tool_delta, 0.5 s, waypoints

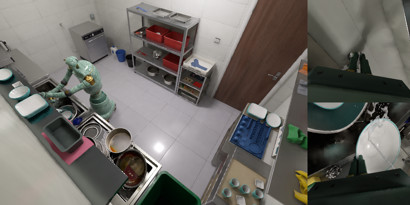R -1412 1651 1275, 15 54 -83, 90 -42 -11, 2. L -1519 1427 1136, -62 12 -77, 60 71 -37, 10. Base. Camera 2499, 1 76 65, 100 -1 0

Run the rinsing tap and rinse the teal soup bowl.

R508495484500500500498 L501499500500500500498 B500500500
